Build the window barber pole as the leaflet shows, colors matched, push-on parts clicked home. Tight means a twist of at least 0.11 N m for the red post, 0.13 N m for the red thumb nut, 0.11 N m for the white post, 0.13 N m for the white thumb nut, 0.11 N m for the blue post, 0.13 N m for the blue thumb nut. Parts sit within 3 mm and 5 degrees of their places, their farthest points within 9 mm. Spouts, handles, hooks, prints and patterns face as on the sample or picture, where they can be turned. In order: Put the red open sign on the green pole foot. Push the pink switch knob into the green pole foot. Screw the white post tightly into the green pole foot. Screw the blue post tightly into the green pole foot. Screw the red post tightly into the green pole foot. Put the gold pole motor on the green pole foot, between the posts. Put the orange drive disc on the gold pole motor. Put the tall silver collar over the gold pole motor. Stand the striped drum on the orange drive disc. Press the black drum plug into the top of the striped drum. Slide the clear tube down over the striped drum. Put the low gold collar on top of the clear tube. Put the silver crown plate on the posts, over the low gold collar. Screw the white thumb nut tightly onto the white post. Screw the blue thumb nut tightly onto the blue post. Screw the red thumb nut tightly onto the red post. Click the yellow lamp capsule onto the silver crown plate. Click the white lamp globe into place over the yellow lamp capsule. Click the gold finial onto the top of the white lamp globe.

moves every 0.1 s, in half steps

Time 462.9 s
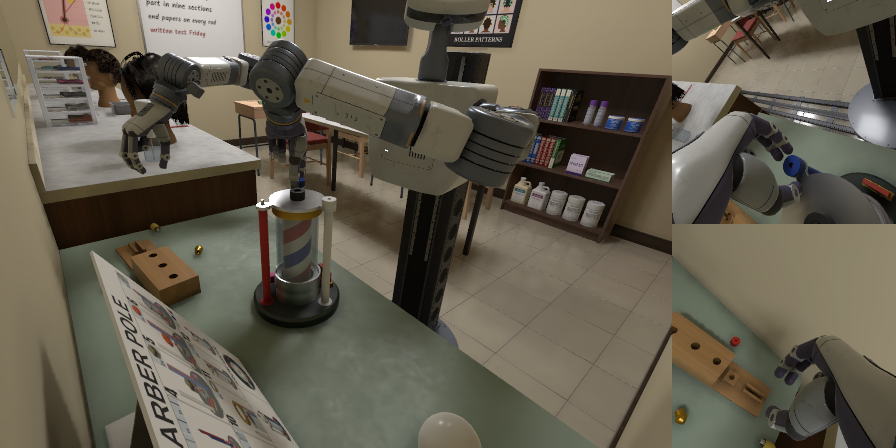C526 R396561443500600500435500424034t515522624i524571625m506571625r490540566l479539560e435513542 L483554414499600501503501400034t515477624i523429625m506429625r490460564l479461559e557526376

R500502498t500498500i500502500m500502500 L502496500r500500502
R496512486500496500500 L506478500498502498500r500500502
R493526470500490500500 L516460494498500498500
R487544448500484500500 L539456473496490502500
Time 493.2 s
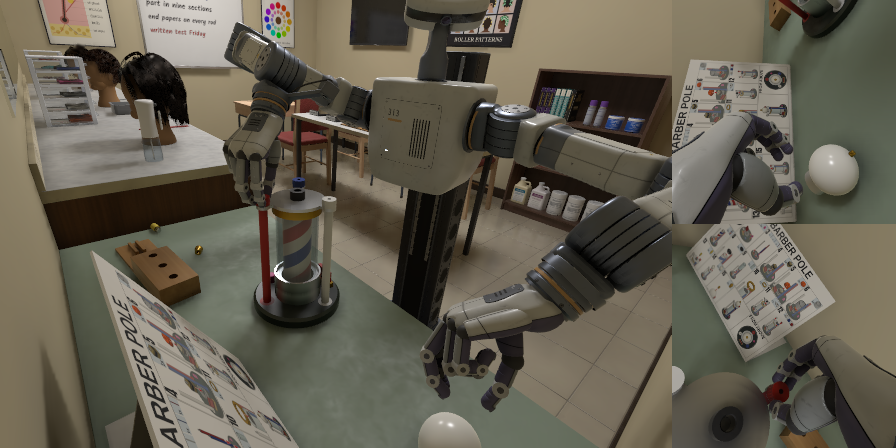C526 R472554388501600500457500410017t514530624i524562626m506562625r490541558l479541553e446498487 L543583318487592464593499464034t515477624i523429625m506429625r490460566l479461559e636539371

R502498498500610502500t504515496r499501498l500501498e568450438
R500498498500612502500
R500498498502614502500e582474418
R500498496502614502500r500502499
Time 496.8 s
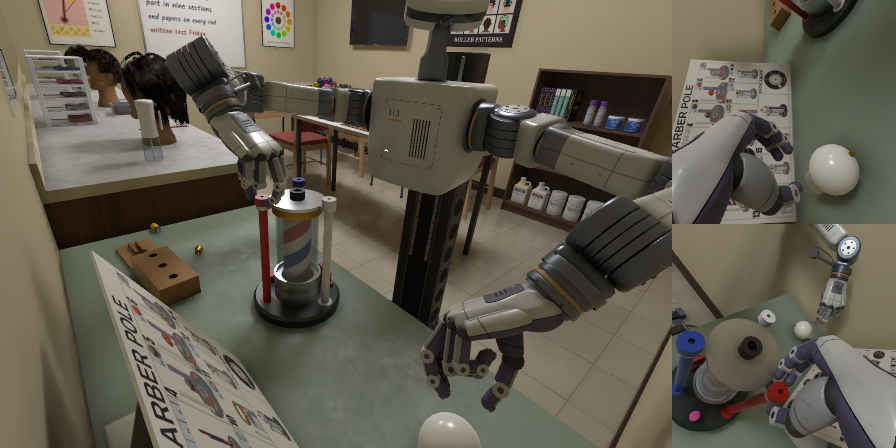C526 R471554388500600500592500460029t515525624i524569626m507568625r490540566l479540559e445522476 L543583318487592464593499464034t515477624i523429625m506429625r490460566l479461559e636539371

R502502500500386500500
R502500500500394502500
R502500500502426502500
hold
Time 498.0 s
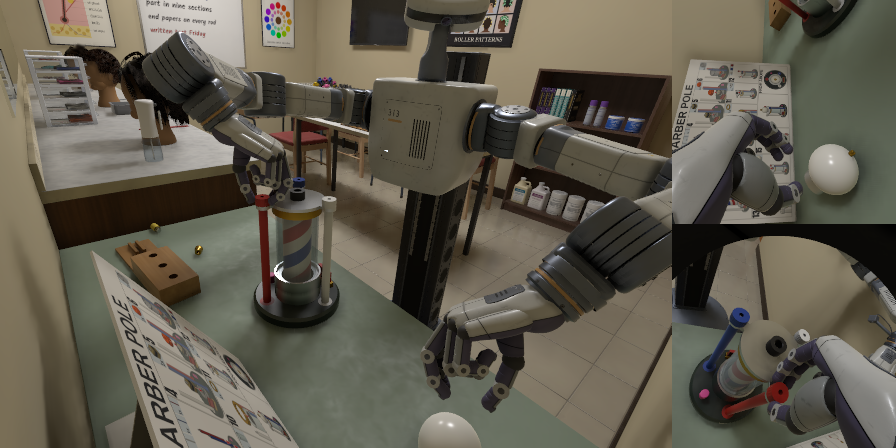C526 R472554388499600500599501513021t514528625i524563625m507564625r490540566l479540559e461521458 L543583318487592464593499464034t515477624i523429625m506429625r490460566l479461559e636539371

R500500500500550500500t501501500i499500500m500499500
R500500500500572500500t502507498i499498498m499497498e432508570
R498500500498594500500t502515496i499496498m499496497r500500497l500500497
R498500502498606500500t502518495i499493498m499494497e427494602
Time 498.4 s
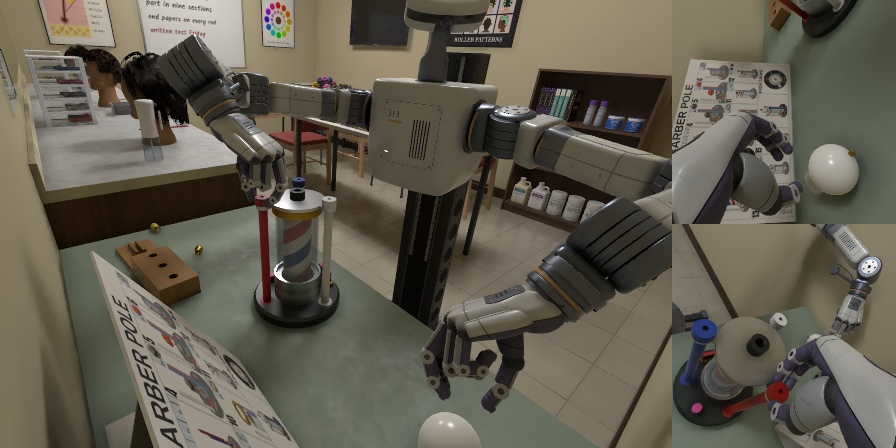C526 R471554388499600501591502459017t515530624i524563625m506562625r490540564l479540558e449523471 L543583317487592464593499464034t515477624i523429625m506429625r490460566l479461559e636539371

R500498502498612500500t502515496i499492498m500494498r500500497
R502498500498610498500r500500497l501500498e462454581
R502500500496602498500l501501498
R502498500498598500500r500500497l501501498e497428546
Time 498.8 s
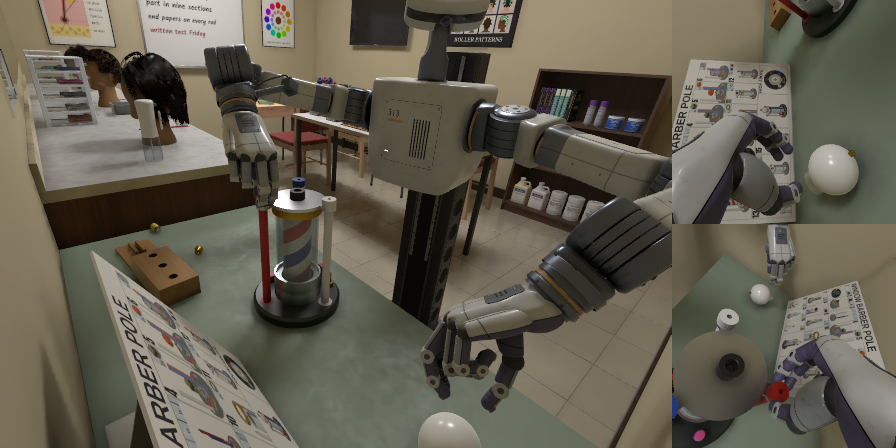C526 R472554388500600500540500408017t514530624i524562625m506562625r490540561l479540555e440515487 L543583318487592464593499464034t515477624i523429625m506429625r490460566l479461559e636539371

R502498500498596500500r500500497l500500498
R502500498500596500500e524422509
R502500498500596500500r500501497l500500498
R502498498500600502500
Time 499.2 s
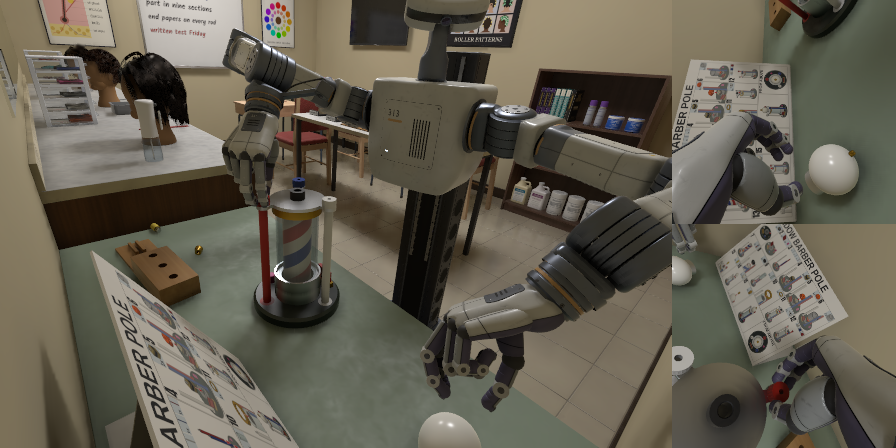C526 R472554388501600500475500403017t514530624i524562625m506562625r491540558l479540553e444501489 L543583318487592464593499464034t515477624i523429625m506429625r490460566l479461559e636539371

R500498498500606502500e557440452
R500498498500610502500r499501499l500501499
R500498498500612502500e574462428
R500498498500614502500
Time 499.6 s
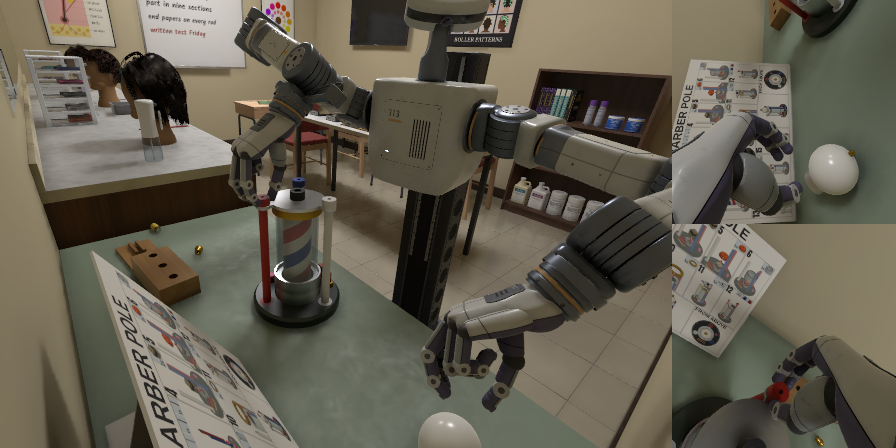C526 R472554388501600499415500448017t514530624i524562625m506562625r490541557l478541552e456491478 L543583318487592464593499464034t515477624i523429625m506429625r490460566l479461559e636539371

R500498498500616502500r500502499l500501499e580490416
R500498498502614502500
R500498498502614500500
R500498498500612500500e544572423
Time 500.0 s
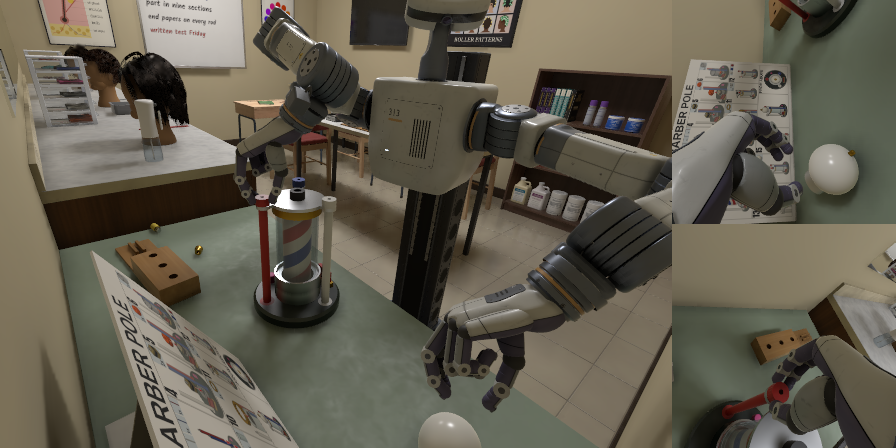C526 R472554388500600499403500524017t513530624i524562625m506562625r490543556l478542551e470492462 L543583318487592464593499464034t515477624i523429625m506429625r490460566l479461559e636539371

R500498500502610500500
R500500500502592500500e558540446
R502498500502568500500t505515496i498493498e565500464
R502496500500536500500
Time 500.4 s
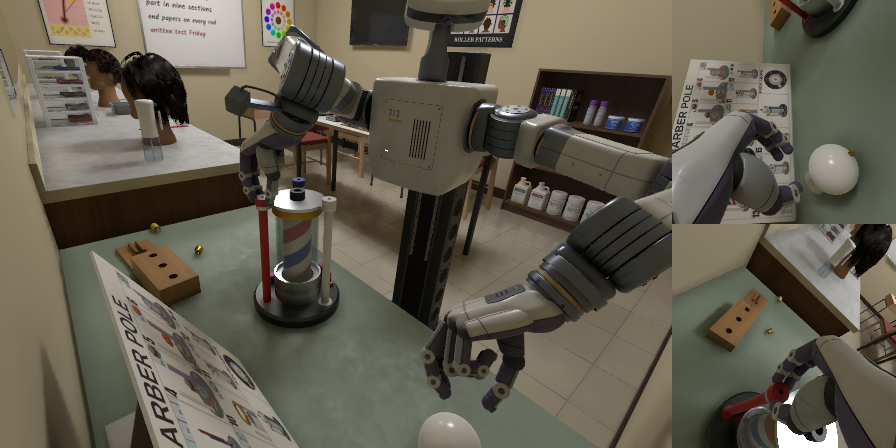C526 R472554388499600500429500570017t513530624i524562625m506562625r490543556l478542551e480501452 L543583317487592464593499464034t515477624i523429625m506429625r490460566l479461559e636539371

R500498500
hold
hold
hold
R500500500500490500500t502507498i499496499m500497499
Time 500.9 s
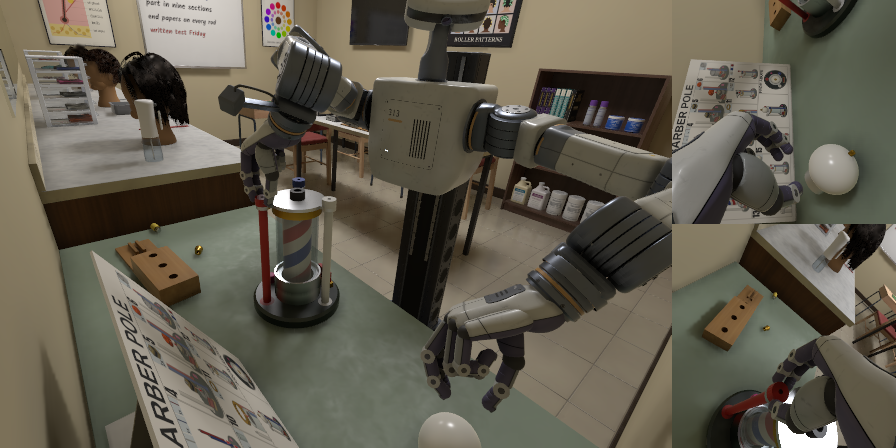C526 R472554388500600500433500574017t514530624i524562625m506562625r490543556l478542551e482501451 L543583317487592464593499464034t515477624i523429625m506429625r490460566l479461559e636539371

R500500500502474500500t499500500i500499500m500499500e482496511
R500500500502438500500t500498500i500502500m500502500e445502530
R498500500500404500500t500496500i500504500m500504500
R498500500498384500500t500496500i500505500m500505500
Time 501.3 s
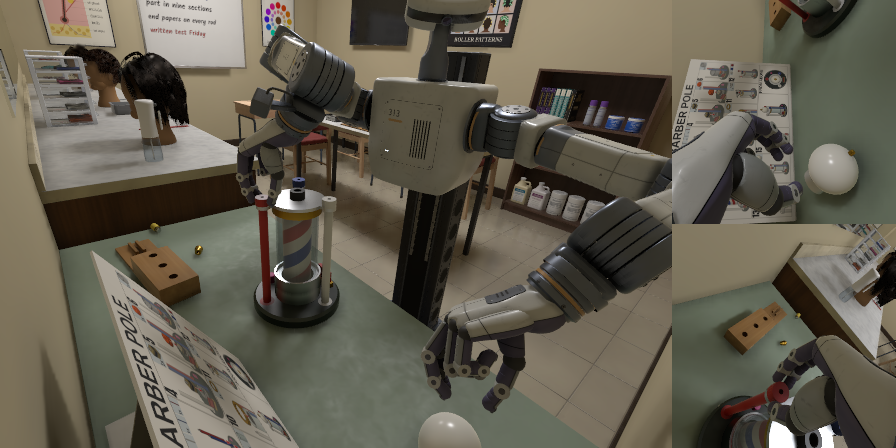C526 R472554388500600501414499552021t515528624i524564626m506564625r490543556l478542551e473500456 L543583317486592464593500464034t515477624i523429625m506429625r490460566l479461559e636539371

R500498502500382500500
R502498500502382500500m500502500r500499501l500499501
R502500500502382498500m500501500r500499502
R500502500500382498500r500498506l500499504e424512584
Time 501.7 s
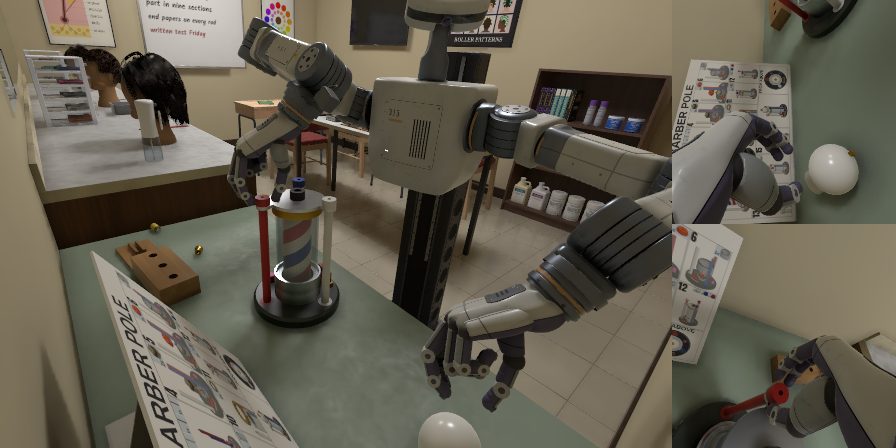C526 R472554388499600501408500462028t514525624i524568626m506568625r490542557l478541551e457497471 L543583317486592464593500464034t515477624i523429625m506429625r490460566l479461559e636539371

R500502502500382498500r500499504l501498506
R500500502500384500500
R500502500500388500500r500498503l500500503e444546560
R498502500500394498500r500498503l500500502
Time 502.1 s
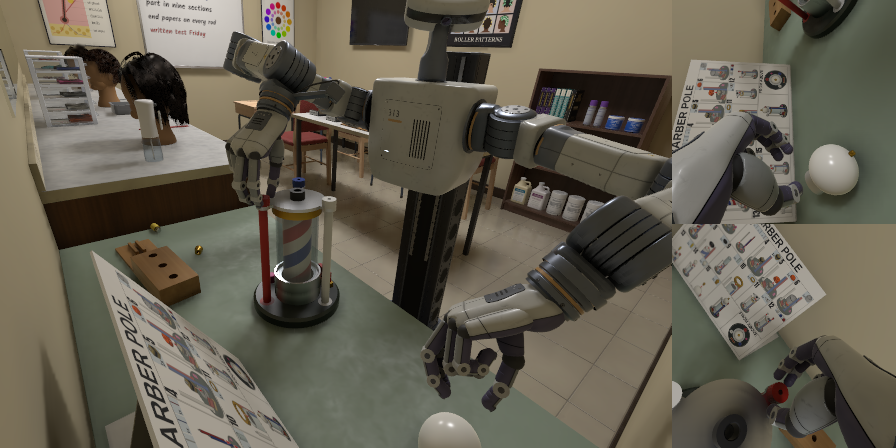C526 R472554388499600500456500410029t514525624i524568626m506568625r490541561l479540557e444504486 L543583318486592464593500464034t515477624i523429625m506429625r490460566l479461559e636539371

R498502498500402498500r500499503
R498502500500406498500r500500502l501499502
R500502498500406498500e488574486
R500502498502404498500r500501501e501582462
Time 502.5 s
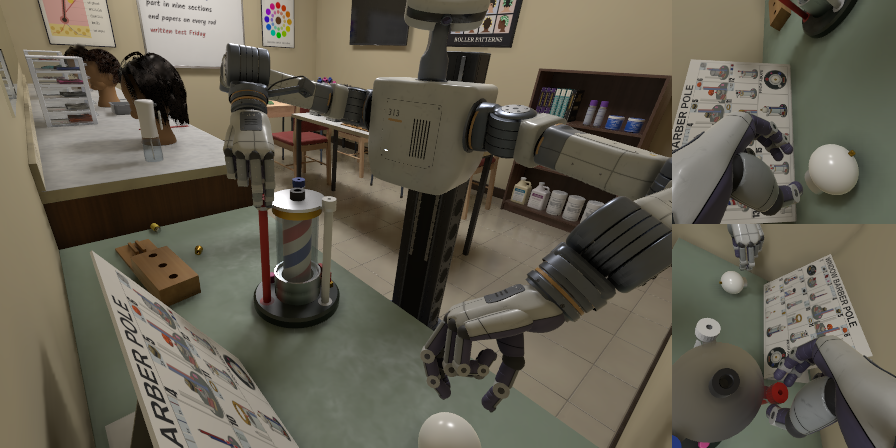C526 R472554388499600500531500405029t514525624i524568626m506568625r490539565l479539559e439516488 L543583318487592464593499464034t515477624i523429625m506429625r490460566l479461559e636539371

R500504500502398500500r500501501
R498502500500392500500
R500500500500394500500
R502500498500402500500
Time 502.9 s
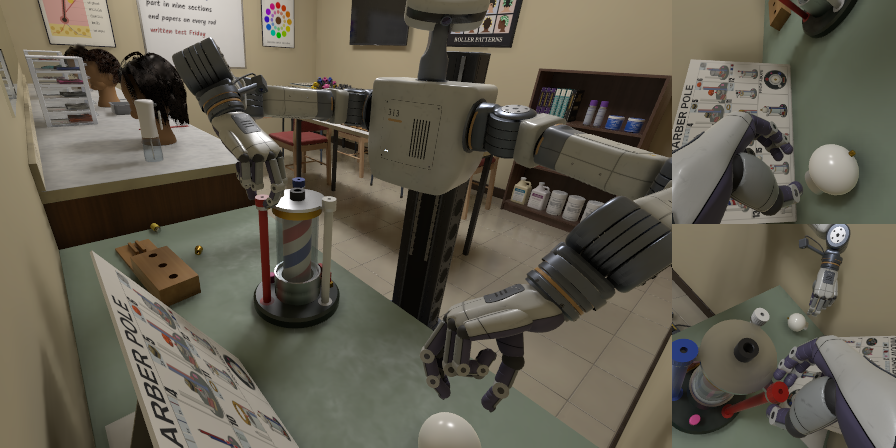C526 R471554388500600500581500442029t514525624i524568626m506568625r490540566l479539560e445526475 L543583318487592464593499464034t515477624i523429625m506429625r490460566l479461559e636539371

R502500500500432500500
R502500500
hold
hold
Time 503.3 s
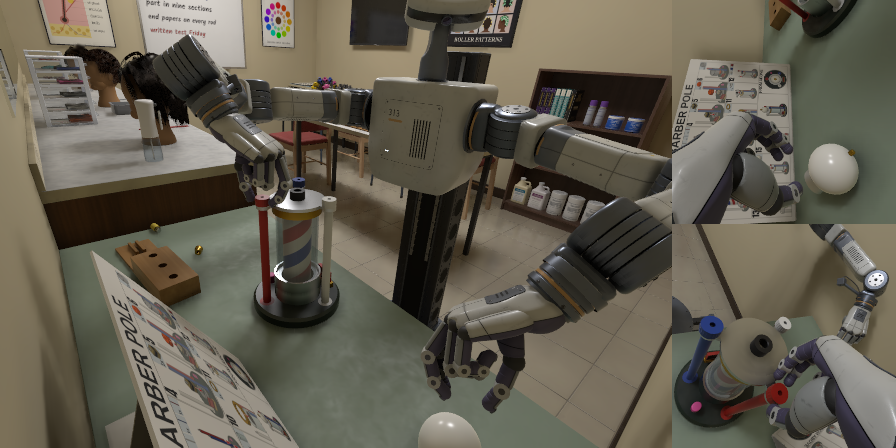C526 R472554388500600500597500477029t514525624i524568626m506568625r490540566l479539560e450526468 L543583317487592464593499464034t515477624i523429625m506429625r490460566l479461559e636539371

hold
R500500500500506500500t501506500i500494500m500495500
R500500500500514500500e488494518
R498500502500522500500i500493500m500495500
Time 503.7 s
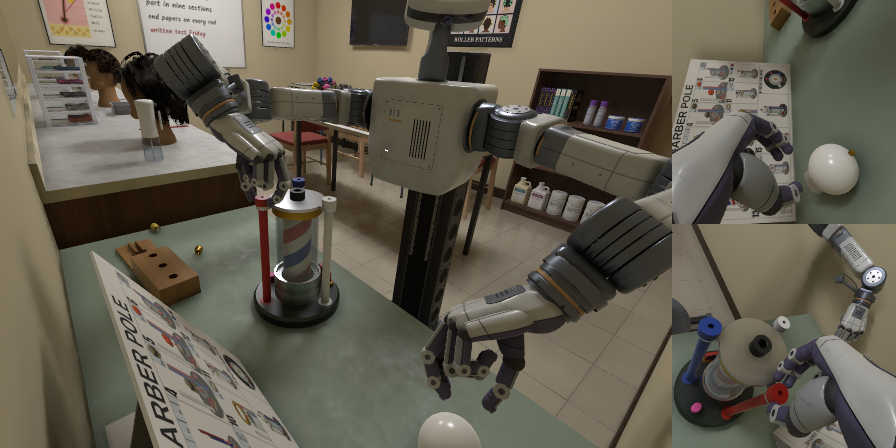C526 R472554388500600500596500473022t515528625i524564626m506565625r490540566l479539560e449526469 L543583317487592464593500464034t515477624i523429625m506429625r490460566l479461559e636539371

R500500502500530500500t500499500i500493500m500495500
R500500500500554500500t500501500i500498500m500499500
R500500500500578500500t501510497i499496498m500496498r500500499l500500499
R498500500500584500500t502520494i498494497m500494496r500500497l500500497e462488567
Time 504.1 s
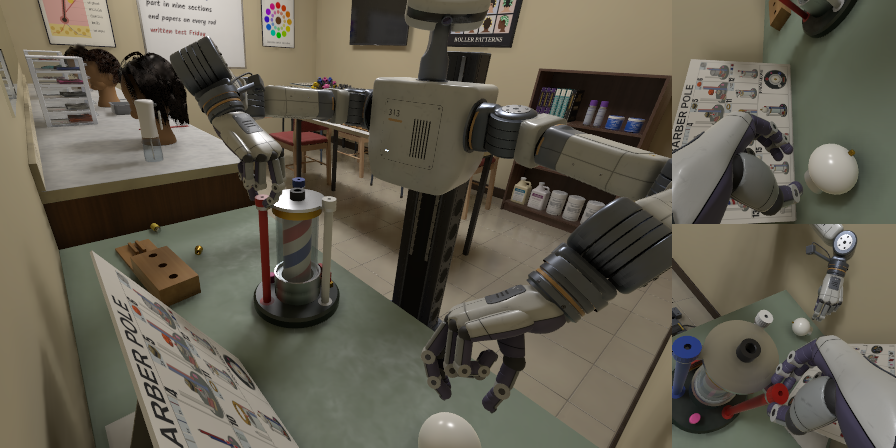C526 R472554388499600501580501440019t514528625i524561626m506563626r490540566l479539560e443526478 L543583317486592464593500464034t515477624i523429625m506429625r490460566l479461559e636539371

R498500500498576500500t503524492i498490496m499490495l501500497
R500500500498574500500t502515496i498492498m499492497r500500497
R500498498498572500500r500500497l501501497e489462534
R498498498500572500500
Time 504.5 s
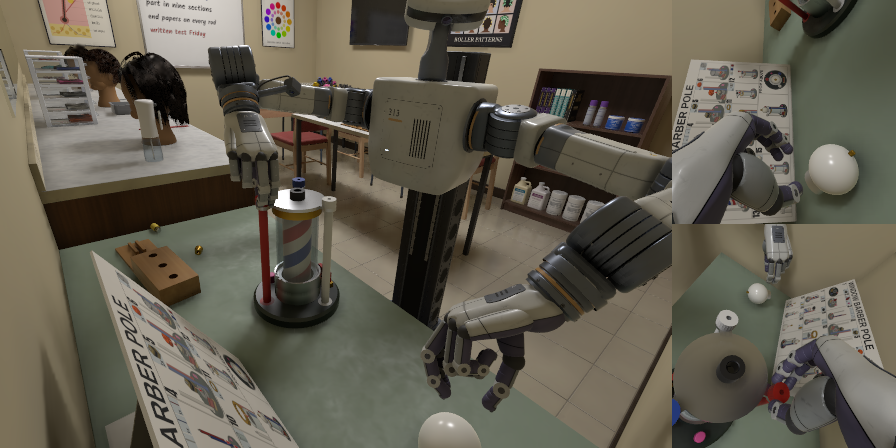C526 R472554388499600500540500408017t515530624i524561626m505563625r490540562l479539556e439521487 L543583318486592464593500464034t515477624i523429625m506429625r490460566l479461559e636539371

R498500500500570500500r500500497l500500498
R498500500500572500500r500500497l500500498
R498500500500572498500l500500498
R498500500500572500500i498492497r500501498l500501498e518460485
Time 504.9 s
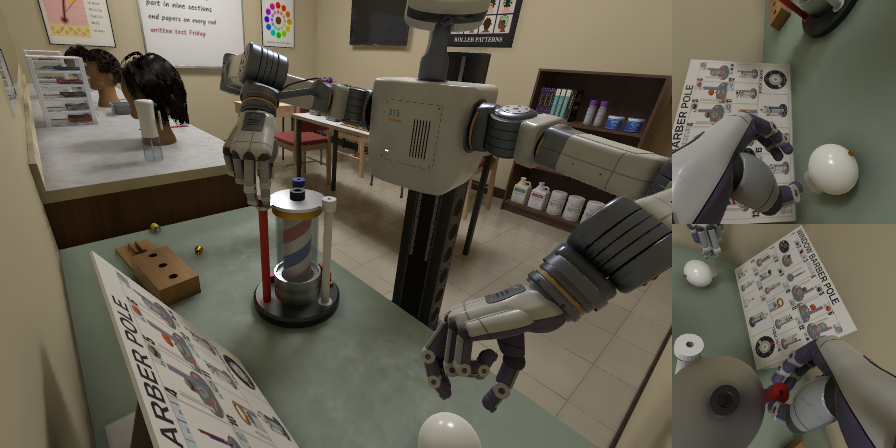C526 R472554388500600500491500400017t515530624i524562626m505563625r491540558l479540553e440513488 L543583317487592464593500464034t515477624i523429625m506429625r490460566l479461559e636539371

R498500500500572500500
R500498500500572500500l500501499
R500498500500570500500r499501499l500501499
R498500500500570500500e535470459
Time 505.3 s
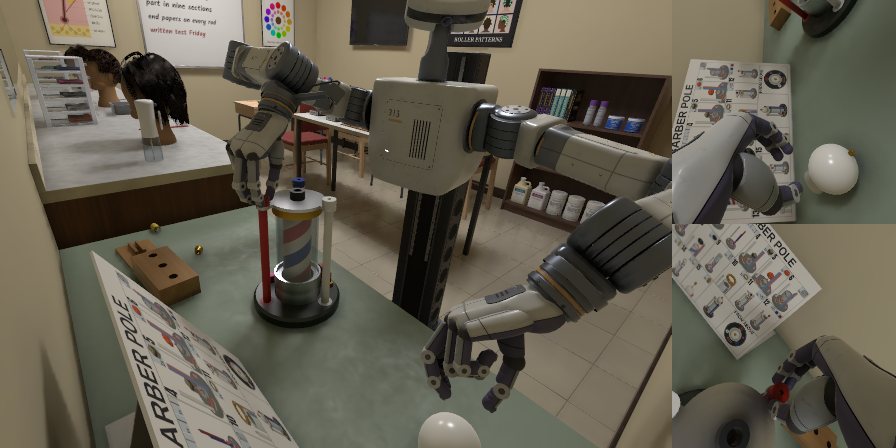C526 R472554388500600500445500417017t515530624i524562626m505563625r490541557l478541552e445506482 L543583317487592464593499464034t515477624i523429625m506429625r490460566l479461559e636539371

R500498502500572500500r499501499l500501499
R500498502500572500500r500502499
R500500500500572500500
R500500500500572500500e547488449
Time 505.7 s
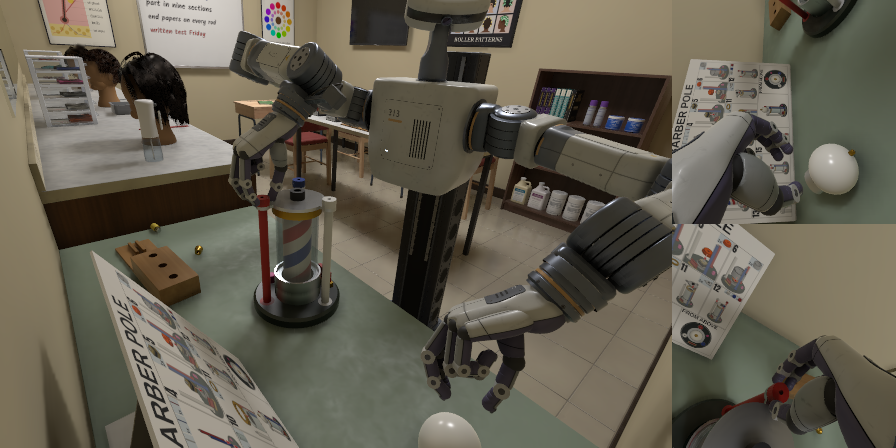C526 R472554388500600500414500448017t513530624i524562626m505562625r490543556l478542551e453503473 L543583317487592464593499464034t515477624i523429625m506429625r490460566l479461559e636539371

R500498502500572500500
R500498502500570500500t505517495i499490497m500492497
R500500502502570500500t506519494i498489496m500491496e551494453
R500500502502572500500t507520493i498489496m500490496e559484456
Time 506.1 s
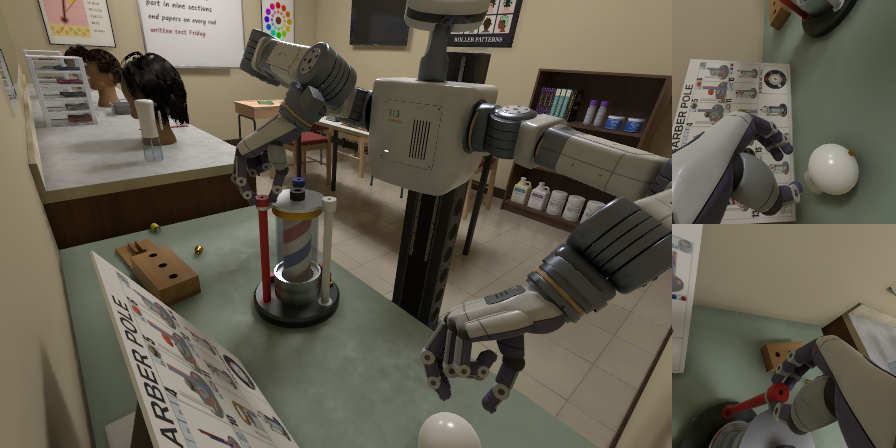C526 R472554388500600500400500502016t511530624i524561625m506562625r490543556l478542551e462501463 L543583317487592464593499464034t515477624i523429625m506429625r490460566l479461559e636539371

R502498502500568502500e557488460
R502498502500552500500
R500498502500536500500e517520478
R500498502500526500500t511519494i497489496
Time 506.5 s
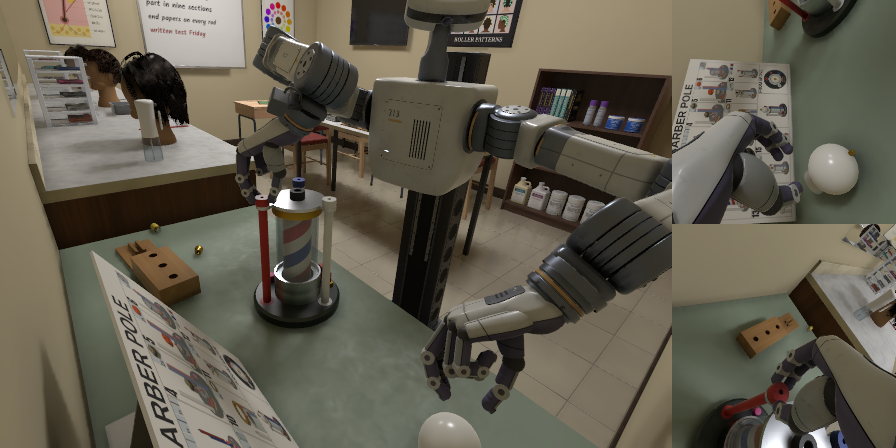C526 R472554388500600500408500538015t509531623i525561625m506562625r490543556l478542551e470502457 L543583317487592464593499464034t515477624i523429625m506429625r490460566l479461559e636539371

R500498502500524500500
R500498500500524500500
R500500498500524500500t512520494i497488496e522496489
R500500498500524500500e526490489
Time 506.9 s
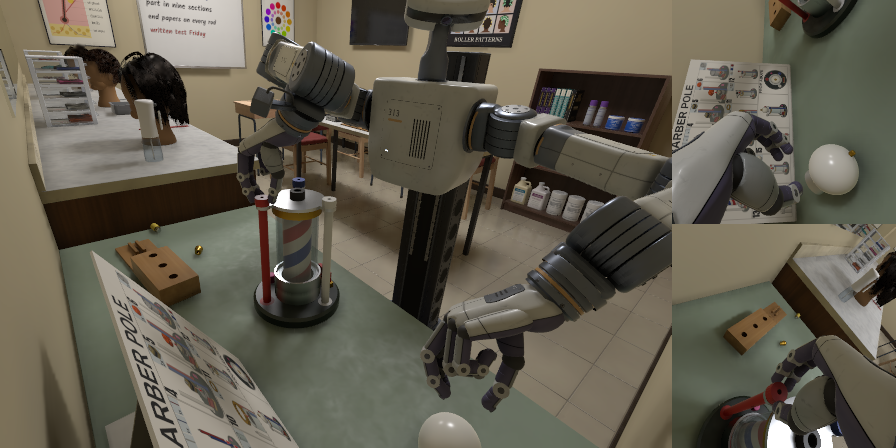C526 R472554388499600500415499553014t509531623i525561625m506560625r490543556l478542551e473503454 L543583318487592464593499464034t515477624i523429625m506429625r490460566l479461559e636539371

R500498498498524500500t514520493m500493496e526488491
R500500498500524500500e526492489
R498500498500524500500t515520493i496486495m500493497e526492489
R498500498500524500500e528492489
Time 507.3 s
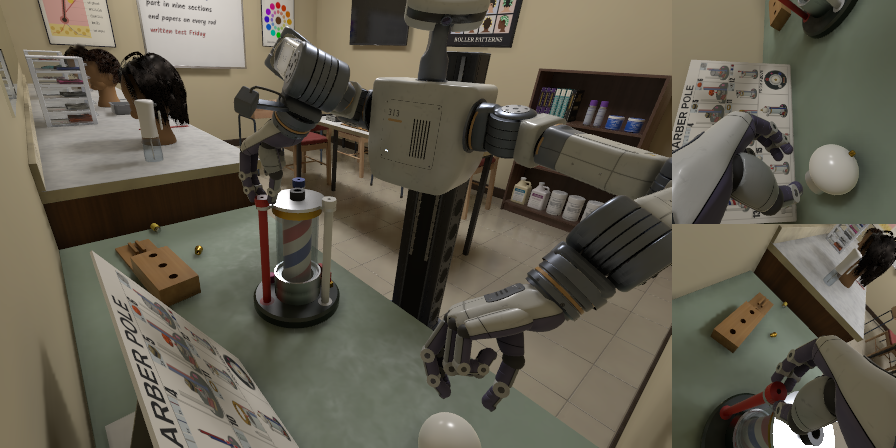C526 R472554389499600501425499566014t509532623i525562626m506560624r490543556l478542551e478501452 L543582318487592464593499464034t515477624i523429625m506429625r490460566l479461559e636539371

R498498498498524500500e526494489
R498498496498516498500t516520493m500494498
hold
hold
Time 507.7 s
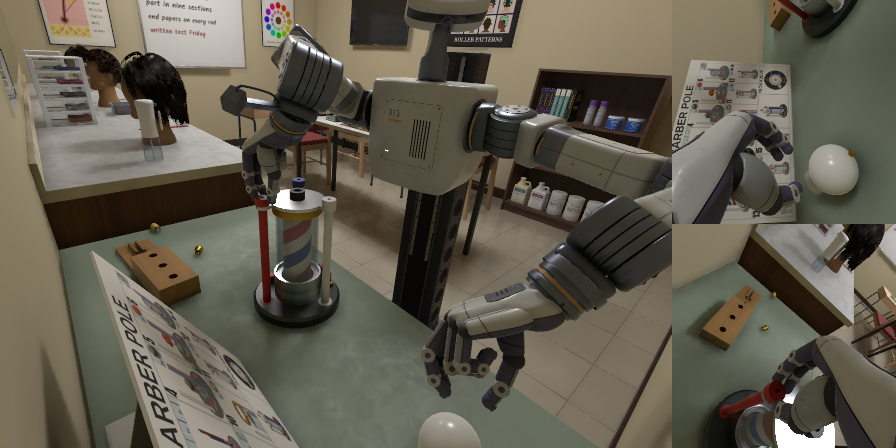C526 R472554389500600500433500574013t510532623i524562626m506558624r490543556l478542551e482501451 L543583318487592464593499464034t515477624i523429625m506429625r490460566l479461559e636539371

R496500496500510500500e516496494
R496500496500520500500e528496489
R494500494498526502500i497484494m500497498e534498487
R494500494498524502500e534500487
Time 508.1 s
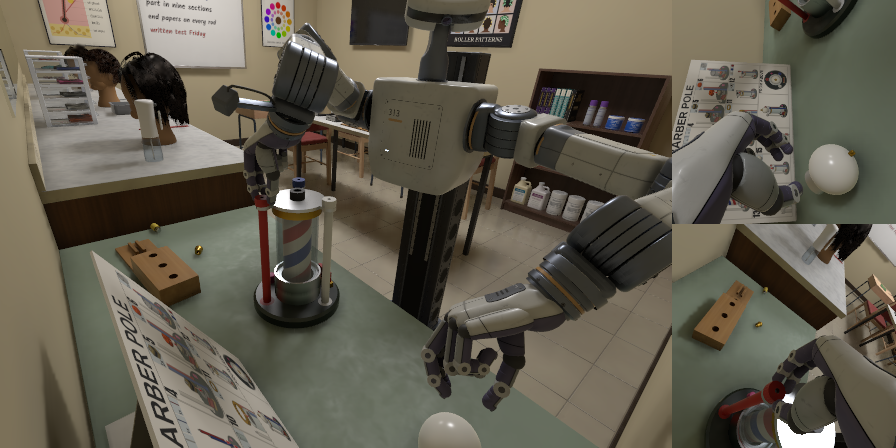C526 R472554389500600501441499581013t510532623i524562626m506558624r490543556l478542551e486500449 L543583318486592464593499464034t515477624i523429625m506429625r490460566l479461559e636539371

R494498496498516500500
hold
hold
R496500498
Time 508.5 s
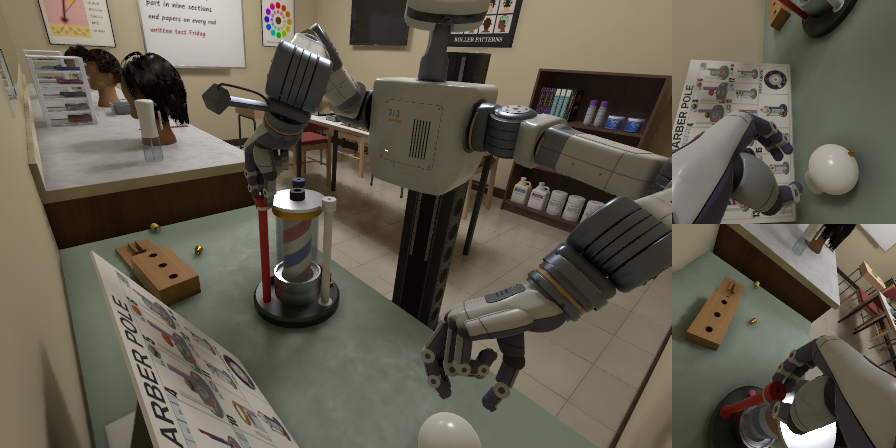C526 R472554389500600500447500585015t513531624i523563626m506559624r490543556l478542551e488500448 L543583318487592464593499464034t515477624i523429625m506429625r490460566l479461559e636539371

hold
R496500498500506500500e510502496
R496500498500512500500e520502491
R496498496500512500500
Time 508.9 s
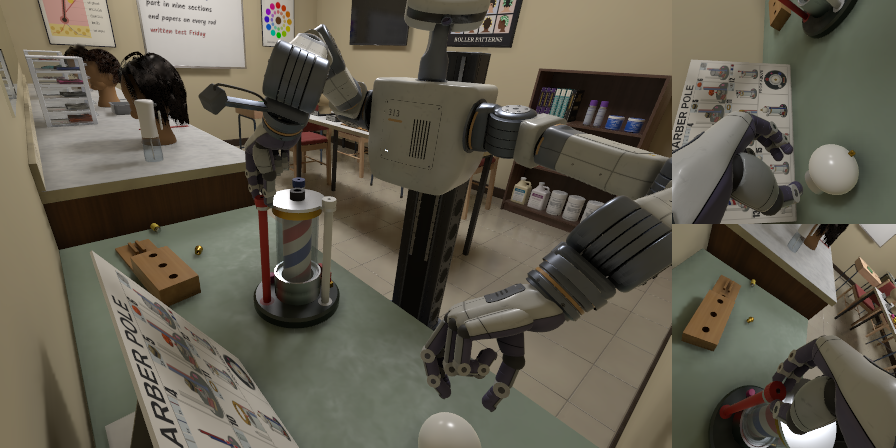C526 R472554388500600500451500587015t513531624i523563626m506560624r490543556l478542551e490500448 L543583318486592464593499464034t515477624i523429625m506429625r490460566l479461559e636539371

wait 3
R496500498
hold
hold
R500500500500500500500
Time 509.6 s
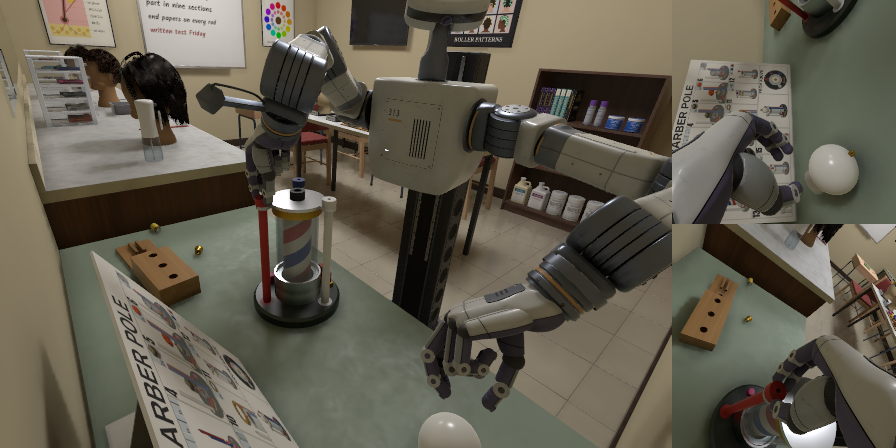C526 R472554388500600500452500588015t513531624i523563626m506560624r490543556l478542551e491501447 L543583318487592464593499464034t515477624i523429625m506429625r490460566l479461559e636539371

hold
hold
R498500498
R500500500500500500500
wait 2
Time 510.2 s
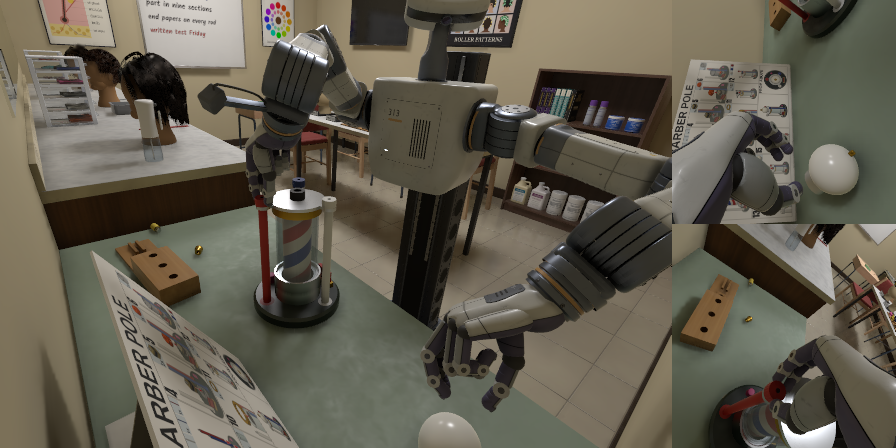C526 R472554389500600501451499587015t514531624i524563626m506560624r490543556l478542551e491500447 L543583318487592464593499464034t515477624i523429625m506429625r490460566l479461559e636539371

Rm499495499
Rt509515496i498488496m499497499
Rt503504499i499496499m500499500
Rt500499500i500501500m501502500
Rt500497500i500503500m501504500
Rt501495500i500506500m500506500
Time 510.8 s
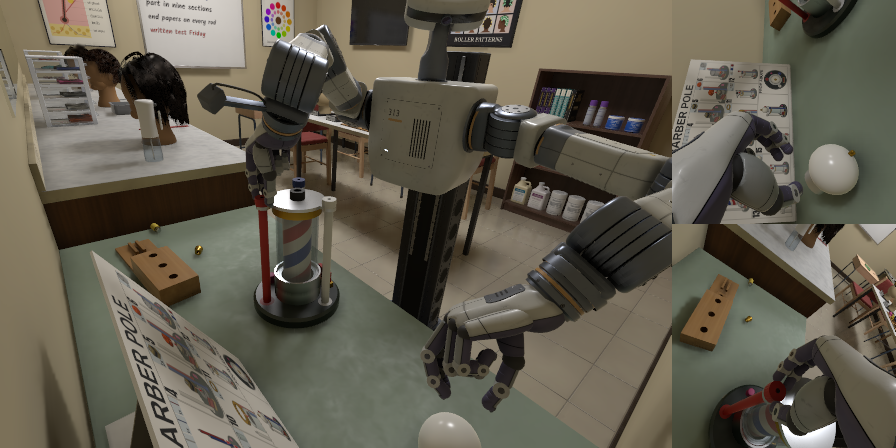C526 R472554388500600500451500587021t513529624i524566626m506563624r490543556l478542551e491500447 L543583318487592464593499464034t515477624i523429625m506429625r490460566l479461559e636539371

Rt502492500i499508499m500509500r500499502l500499501
Rt502494500i500505499r500498506l501498505
Rt501497500i500502499r500498504l500498504
Ri500499500m500501501r500497504l501498506
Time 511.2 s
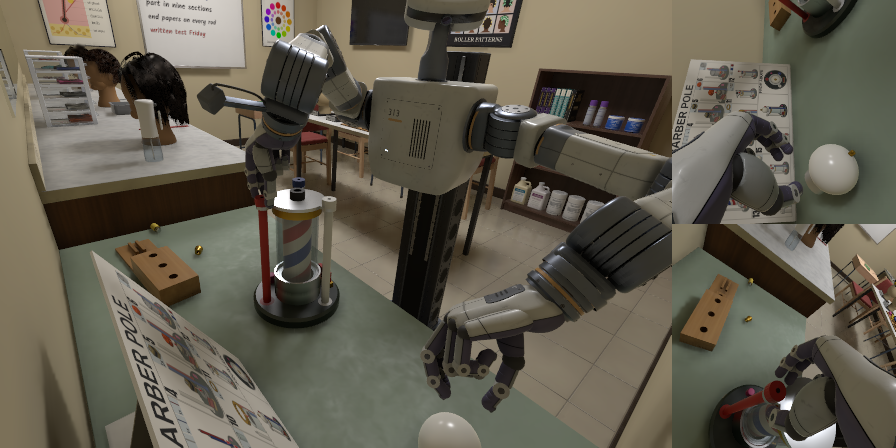C526 R472554388500600501452499588034t515522624i524572625m506570624r490541560l478540555e491500447 L543583318487592464593499464034t515477624i523429625m506429625r490460566l479461559e636539371

Rr500499505
Rl501500504
Rr500501503l500500502
hold
Rr500500501
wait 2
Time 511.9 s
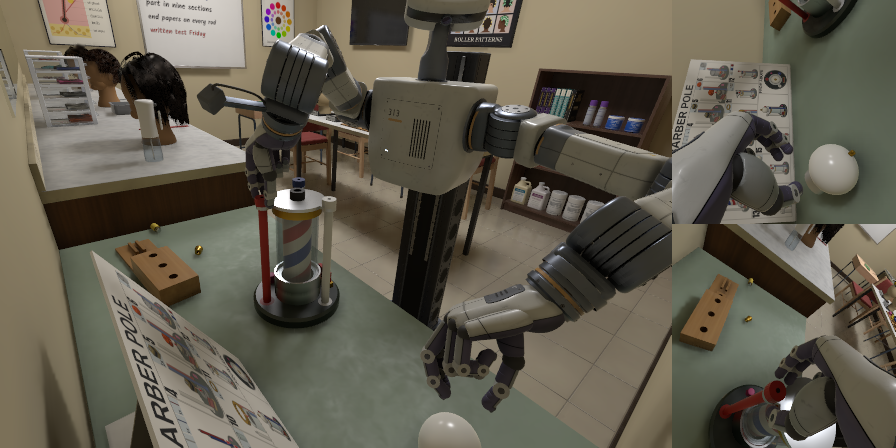C526 R472554388500600501452499588033t515522624i523571625m506570625r490540566l478539559e491500447 L543583318487592464593499464034t515477624i523429625m506429625r490460566l479461559e636539371

R500500502498502500500
hold
hold
R500500500
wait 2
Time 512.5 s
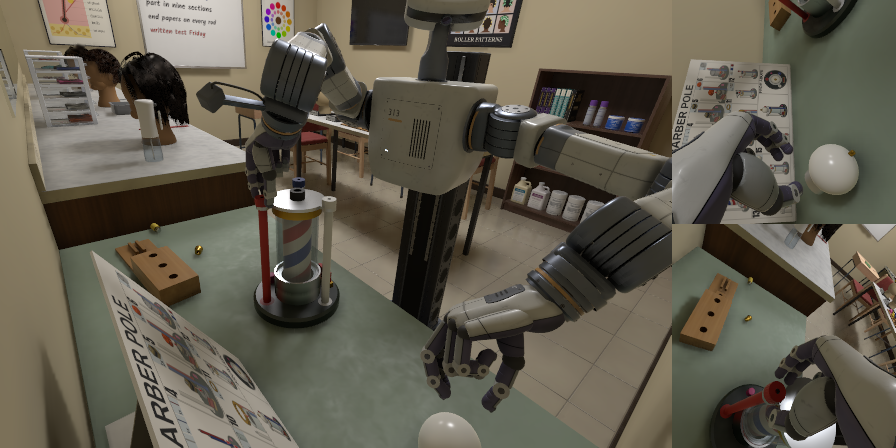C526 R472554389500600500452500588033t515522624i523571625m506570625r490540566l478539559e491500448 L543583317487592464593499464034t515477624i523429625m506429625r490460566l479461559e636539371

R500494500
R498490500
hold
Re508496498
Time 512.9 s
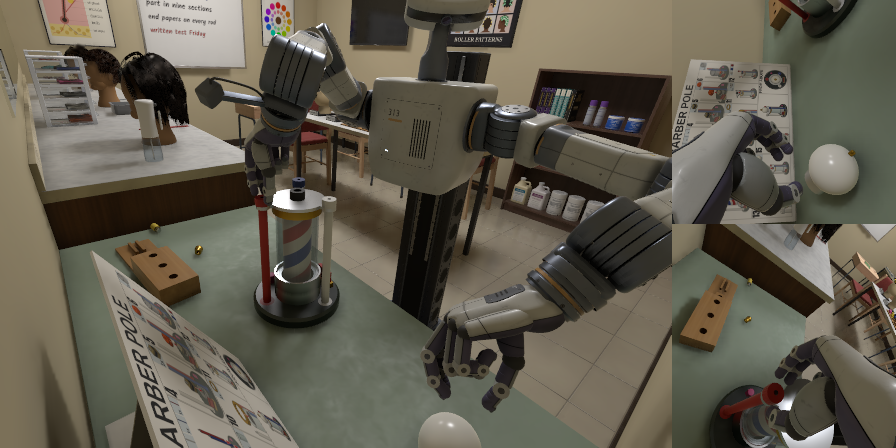C526 R472553389500600500452500588033t515522624i523571625m506570625r490540566l478539559e491500448 L543583318487592464593499464034t515477624i523429625m506429625r490460566l479461559e636539371

hold
hold
hold
R500494500500486500500
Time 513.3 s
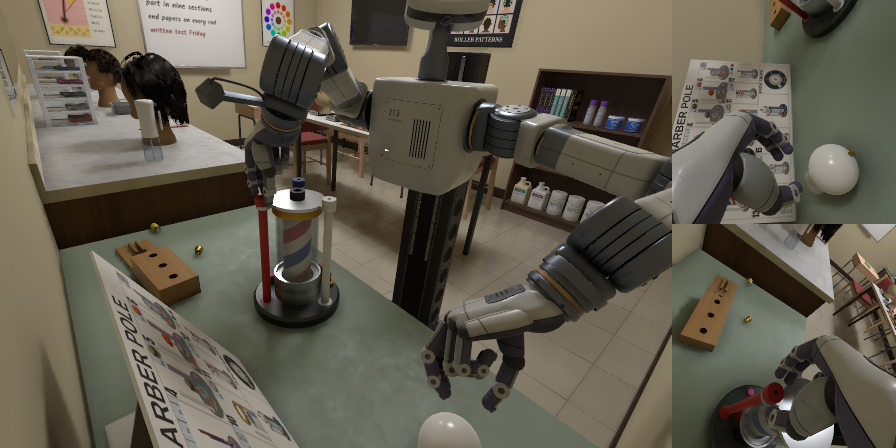C526 R472553389500600500452500588033t515522624i523571625m506570625r490540566l478539559e492499447 L543583317487592464593499464034t515477624i523429625m506429625r490460566l479461559e636539371

R500490500500470500500e486474518
R500484502500460500500e475468523
R500484502500460500500e473472525
R498480500500460500500e473474525
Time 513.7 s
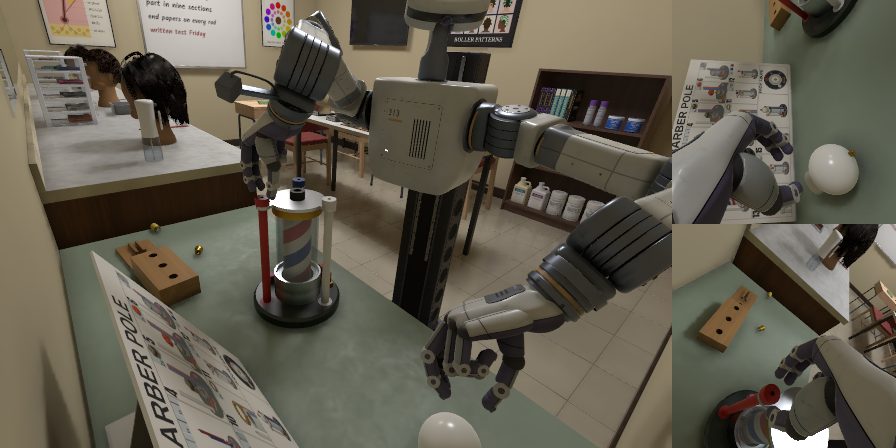C526 R472550389500600500433500574033t515522624i523571625m506570625r490540566l478539559e488493452 L543583318487592464593499464034t515477624i523429625m506429625r490460566l479461559e636539371

R500480500500460500500e471478525
R500478500500460500500e469480525
R500478500500464500500e471484523
R500474500500476500500e482490515
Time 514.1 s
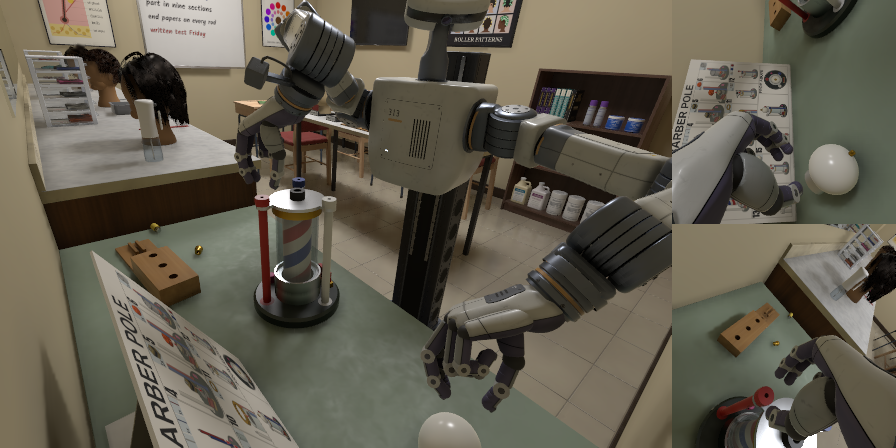C526 R472546389500600500415500553033t515522624i523571625m506570625r490540566l478539559e482489457 L543583318486592464593500464034t515477624i523429625m506429625r490460566l479461559e636539371

R500470500e490496508
R500464500e494500502
R500460500e496502500
R500466500e498504500
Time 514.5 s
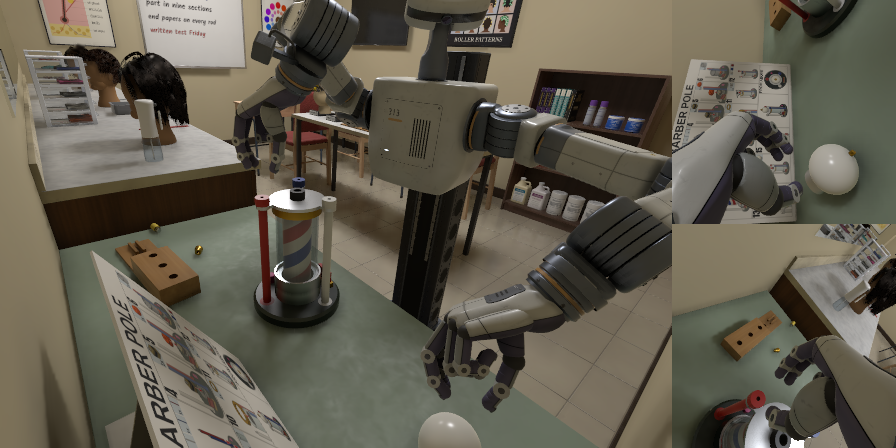C526 R472539389500600500413500549033t515522624i523571625m506570625r490540566l478539559e481489458 L543583317487592464593499464034t515477624i523429625m506429625r490460566l479461559e636539371

R500474500e498504500
R500486500
hold
hold
hold
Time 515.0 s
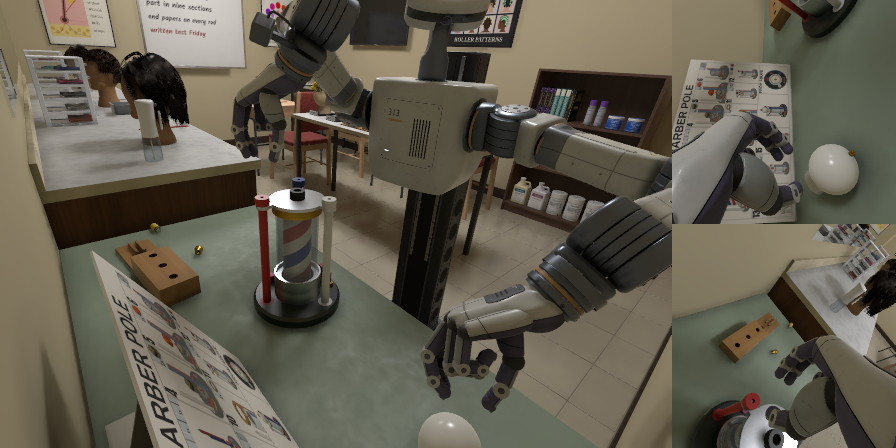C526 R472535389500600500413500549033t515522624i523571625m506570625r490540566l478539559e480489458 L543583318487592464593499464034t515477624i523429625m506429625r490460566l479461559e636539371

Rt500497501i500505501m500496498
Rt500486502i498517502m499483486
Rt500475501i495527500m499476470
Rt501471498i493528497m500479456
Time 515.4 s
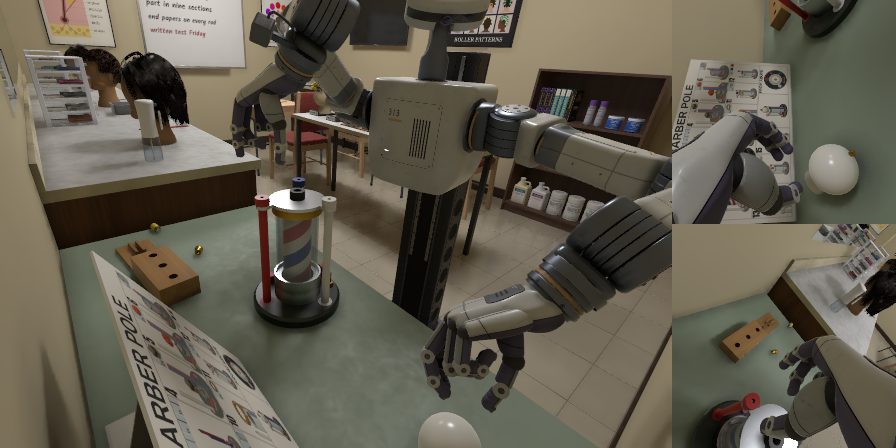C526 R472535389500600500413500549052t515504626i520593627m505549602r490540566l478539559e480489458 L543583318487592464593499464034t515477624i523429625m506429625r490460566l479461559e636539371

Rt501478497i494518496m501490468
Rm501497483
Rt500496499m500499494
Rm500501496
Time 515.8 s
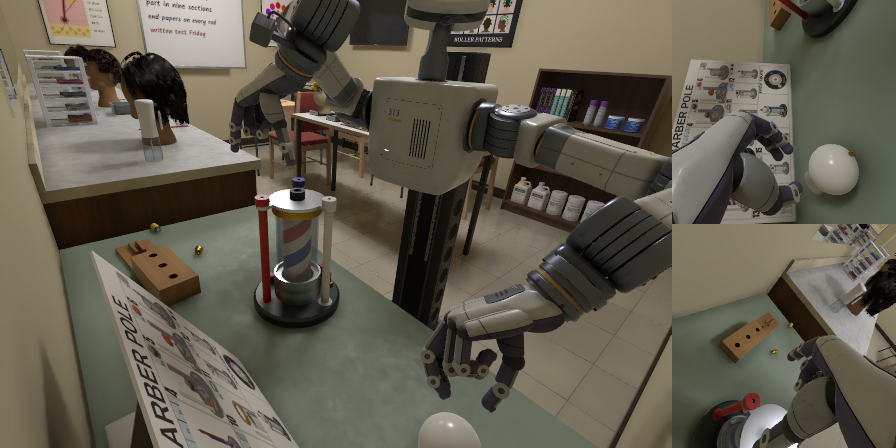C526 R472535389500600500413500549071t515488623i515605623m506543576r490540566l478539559e480489458 L543583318487592464593499464034t515477624i523429625m506429625r490460566l479461559e636539371

Rm500501497
R496500500
R488502502500496498500
R472506505500492494500
